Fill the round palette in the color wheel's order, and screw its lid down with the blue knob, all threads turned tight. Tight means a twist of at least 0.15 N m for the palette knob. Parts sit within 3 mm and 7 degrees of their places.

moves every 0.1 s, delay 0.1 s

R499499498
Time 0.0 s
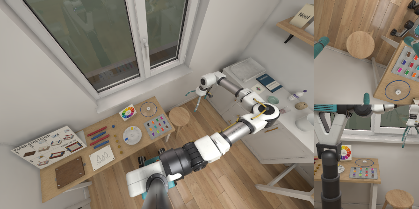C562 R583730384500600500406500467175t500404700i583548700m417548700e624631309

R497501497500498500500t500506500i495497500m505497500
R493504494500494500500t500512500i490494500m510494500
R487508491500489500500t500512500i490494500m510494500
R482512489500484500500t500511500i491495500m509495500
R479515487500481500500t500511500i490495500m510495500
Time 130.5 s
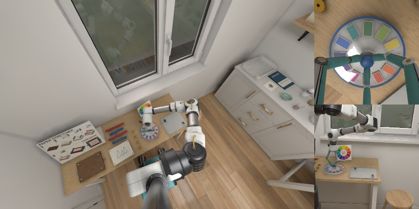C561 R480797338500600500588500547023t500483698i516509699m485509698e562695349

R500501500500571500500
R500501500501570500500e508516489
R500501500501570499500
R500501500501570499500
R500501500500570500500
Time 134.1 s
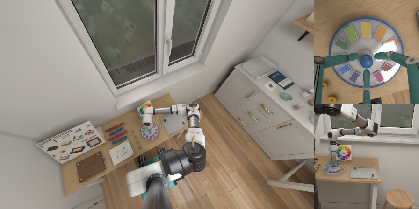C562 R480796339500600500598500482039t500474699i522513699m477513700e565698347

R499499499500429500500
R499499499500429500500
R499498499500430500500
R500498498500430500500
R500499498500430499500e492480510
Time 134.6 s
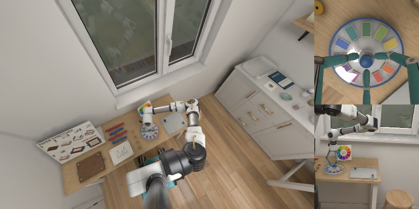C562 R480796339500600500563500577039t500474699i522513699m477513700e562691351

R500499499500430499500
R499499499500430499500
R499499499500430500500
R499499499500430500500
R500499499500433500500
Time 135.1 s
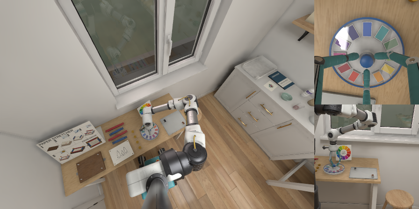C562 R480796338500600500464499593039t500474699i522513699m477513700e557683355

R500499499500453500500
hold
hold
hold
R499499499500499499500
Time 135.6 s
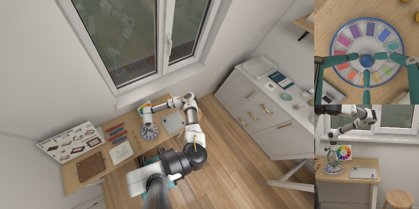C562 R480796338499600500429499571039t500474699i522513699m477513700e556680356

hold
R499499499500500500500
Rt500503500i498499500m503498499
Rt500505500i493496500m505497499
R499499499t500505500i492495500m505497500
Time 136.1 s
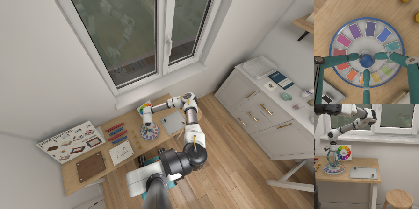C562 R480796338500600500429500570034t500477699i520512699m480512699e555680356

Rt500505500i496498500
Rt500505500i501500500m503498500
Rt500504498i494497498m505497498
Rt500511496i484491494m514492495
Rt500514495i480488492m518490493
Ri481489493
hold
R499500499500504500500
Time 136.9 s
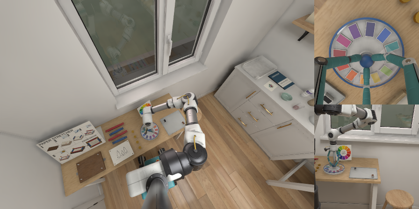C562 R480796338500600500429500571025t500481699i516509699m484509699e555680356

R499500499500523500500
R499500499500546500500
R500500499500563500500
R500501499500569500500
R500502499500571500500i482492494e510516492
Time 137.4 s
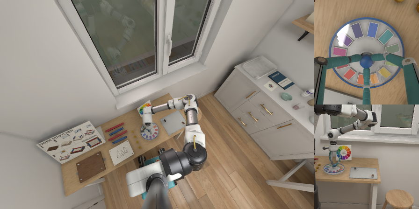C562 R480797338500600500486500599024t500481699i516508699m484510699e558685354

R499502499500571500500
R499502499500571500500
R500502499500571500500t500514495i479491492m519489492
R500501499500571500500t500516495i477489491m522487491
R500501499500571499500t500518494i475487490m525486489
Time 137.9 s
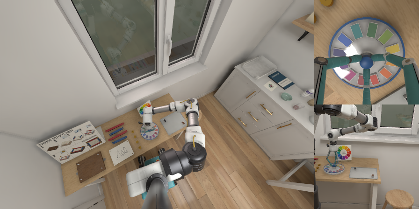C561 R479797339499600500580501560023t500482698i515509698m484509699e562693350

R500501498500570499500
R499501498500569500500
R500501498500561500500i475488490
R500501498500553500500
R499501498500546500500
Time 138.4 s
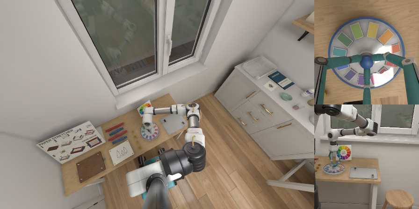C561 R480797339500600500594500467023t500483698i515508698m485510698e565701346

R499501498500544500500e504509493
R499501498500543500500
R499501498500543500500t500517495i474490490m524484490
R499501498500542500500
R499501498500542500500
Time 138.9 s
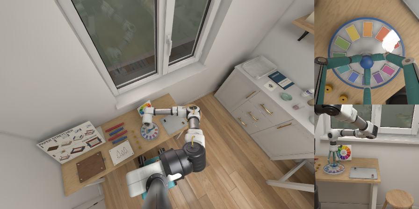C561 R480797339500600500555500416023t500483698i516508698m485511698e566705342

R499501498500543500500i472491490m523483490
R499501498500542500500
R499499499500498500500i471494490m521481490
Ri469496490m519479490
hold
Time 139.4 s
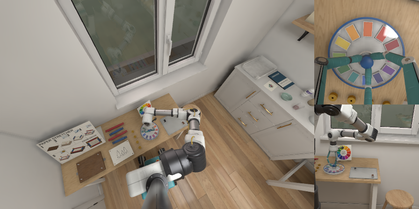C561 R480797339500600500530499405023t500483698i516508698m485511699e566707341

hold
hold
R499500499501503500500
R499501499501507501500
R499501498501510501500
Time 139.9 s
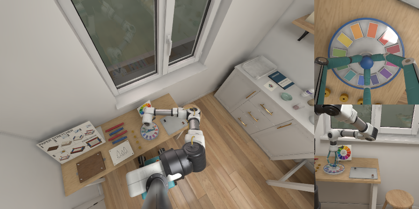C562 R480797339500600500531500405023t500483698i515508698m485511699e567707341

R499501499500511501500
R499501499500508500500i470495490
hold
hold
Rt500516495i469496490m521479490
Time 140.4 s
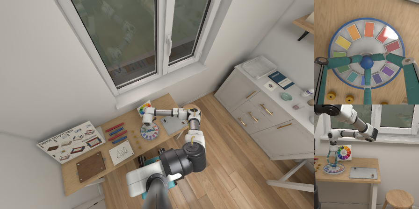C561 R480798339500600500522500402023t500483698i516508698m485511699e567708340

hold
R499499499500500500500
Ri469497489m520478489
Ri471493489m521478489
Ri474489489
R500499499500500500500i477486490
